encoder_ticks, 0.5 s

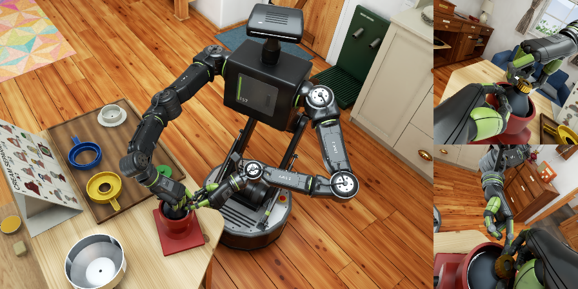R joints 90 3 -71 27 111 -95 -83, 585 -30 942, -1 1 -100, -34 94 1, 25, tips 16 19 107, 16 75 107, 7 44 74, -10 40 66, -21 39 60. L joints 67 41 -88 118 1 -45 149, 512 -8 905, 27 -87 -42, -96 -29 -3, 0, tips 32 -78 95, 29 -110 121, 6 -40 64, -10 -37 59, -22 -38 54. Torso joints 337. Base. Camera 1061 377 1965, -57 -31 -76, -52 85 3
3070,2087,1238,2352,3310,964,1098,25,16,19,107,16,75,107,7,44,74,-10,40,66,-21,39,60,2814,2520,1044,3389,2064,1533,3746,0,32,-78,95,29,-110,121,6,-40,64,-10,-37,59,-22,-38,54,337,0,0,2048

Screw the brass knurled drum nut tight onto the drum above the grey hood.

3061,2111,1239,2406,3306,990,1140,18,17,23,107,18,68,107,7,44,74,-10,40,66,-21,39,59,2819,2511,1035,3378,2087,1552,3738,0,33,-78,94,24,-97,125,6,-40,64,-10,-37,58,-22,-37,55,337,0,0,2048
